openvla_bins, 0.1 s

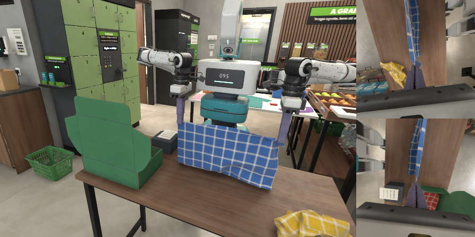R 9 10 859, -3 94 35, -40 31 -86, 2. L 382 76 710, -2 94 34, 40 -31 86, 2. Base. Camera 558, 2 -93 -36

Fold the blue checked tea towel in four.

126 134 125 128 128 128 1 126 134 125 128 128 128 3 128 128 128
